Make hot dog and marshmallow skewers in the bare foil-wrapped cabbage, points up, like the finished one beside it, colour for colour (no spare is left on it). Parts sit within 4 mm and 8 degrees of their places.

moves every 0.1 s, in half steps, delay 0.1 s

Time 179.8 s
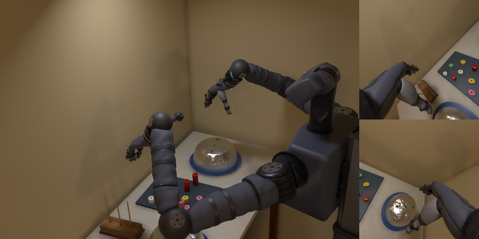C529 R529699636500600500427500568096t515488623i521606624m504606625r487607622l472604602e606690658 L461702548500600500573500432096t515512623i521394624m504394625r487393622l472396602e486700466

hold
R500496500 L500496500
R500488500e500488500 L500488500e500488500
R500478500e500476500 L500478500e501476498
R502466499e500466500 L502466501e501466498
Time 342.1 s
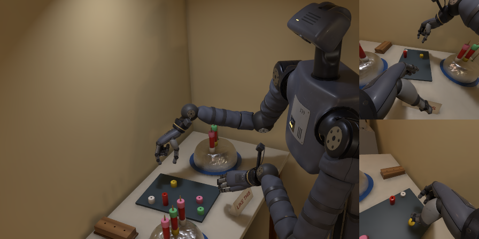C529 R470741597499594465400496492027t515517624i515576625m506544575r490540566l479539560e572714624 L540745570507575566599500489096t515512623i521394624m504394625r487393622l472396602e572720456

R436548432493504496500
R437552435493504496500
R444554441493504496500
R465554461
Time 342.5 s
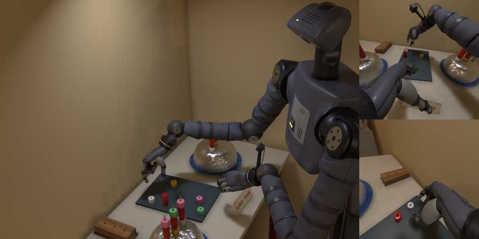C529 R457752582502592460400500495027t515517624i515576625m506544575r490540566l479539560e559716612 L540745570507575566599500489096t515512623i521394624m504394625r487393622l472396602e572720456

R484548483498502499500
R497530497
hold
R502502501
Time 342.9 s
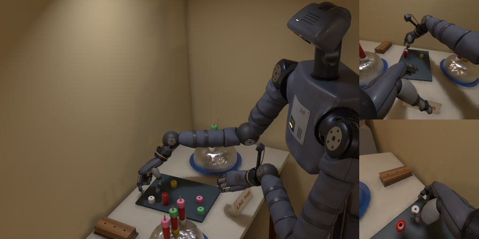C529 R455758580502591459400500496027t515517624i515576625m506544575r490540566l479539560e557716608 L540745570507575566599500489096t515512623i521394624m504394625r487393622l472396602e572720456

hold
hold
hold
R502514501t501504500i500496500
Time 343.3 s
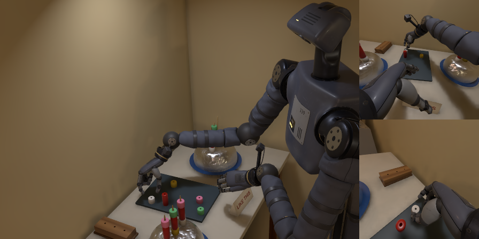C529 R455759580502591459400500496027t515517624i515576625m506544575r490540566l479539560e557716608 L540745570507575566599500489096t515512623i521394624m504394625r487393622l472396602e572720456

R502530501
R502540501t500504500i500496500
R500538500t500504500i500496500
R500528500i500496500
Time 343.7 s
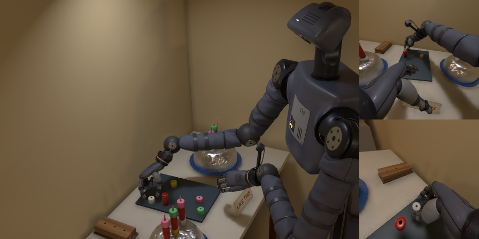C529 R455766580502591459400500496021t515522624i515572625m506544575r490540566l479539560e557717607 L540745570507575566599500489096t515512623i521394624m504394625r487393622l472396602e572720456

R500518500t500503500i500496500
Rt500503500i500496500
R501502498t500503500i500496500
Rt500503500i500496500
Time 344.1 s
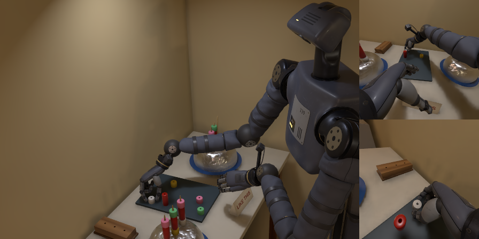C529 R455768580502591459400500496015t515525624i516567625m506544575r490540566l479539560e557717607 L540745570507575566599500489096t515512623i521394624m504394625r487393622l472396602e572720456

Rt500503500i500495500
Rt500504500i500495500
Rt500501500i500498500
Rt500504499i500497498m500500497r500500498l500500498
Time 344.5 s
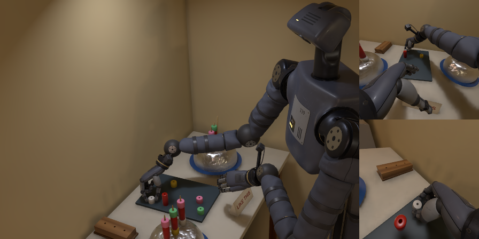C529 R455768580502591459400500496012t515527624i516564626m506544575r490540566l479539560e557717606 L540745570507575566599500489096t515512623i521394624m504394625r487393622l472396602e572720456

Rr500500497
Rt500506499i500495499m500500497r500500497l500500497
Rm500500497r500500497
Rm500500497r500501498l500501498
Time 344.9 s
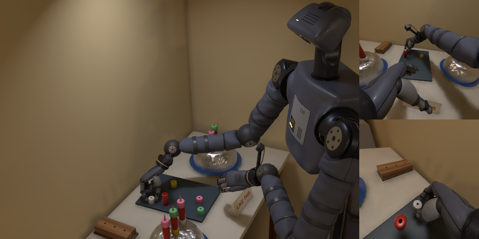C529 R455768580502591459400500496010t515528624i515564625m506544571r490540563l479539557e557717606 L540745570507575566599500489096t515512623i521394624m504394625r487393622l472396602e572720456

Ri501494499r500501498
hold
R500496500
R500472500
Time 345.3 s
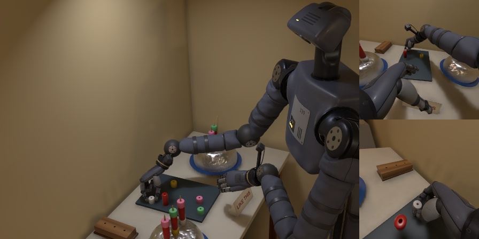C529 R455768580502591459400500496010t515528624i516562626m506544569r490541561l478540555e557717607 L540745570507575566599500489096t515512623i521394624m504394625r487393622l472396602e572720456

R503444503
R516428517500502500500
R530426533500504500500
R548434553500506500500
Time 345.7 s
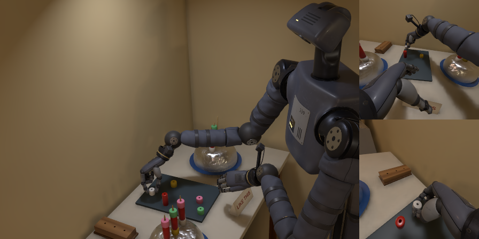C529 R458754584501591459400500498009t515528624i516562626m506544569r490541561l478540555e561716612 L540745570507575566599500489096t515512623i521394624m504394625r487393622l472396602e572720456

R560442567500506500500
R565448572498506499500
R565448572498508499500
R565448572501508498500e561488542
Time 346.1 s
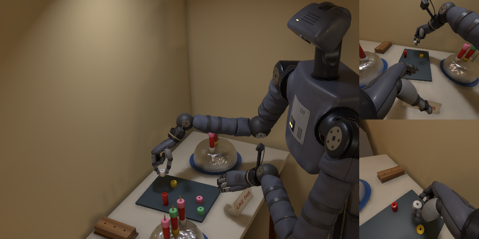C529 R471743599498591459400499503009t515528624i516562626m506544569r490541561l478540555e574715623 L540745570507575566599500489096t515512623i521394624m504394625r487393622l472396602e572720456

R566448570501508498500
R566448570498508499500
R565450572500506500500
R565448574500506500500
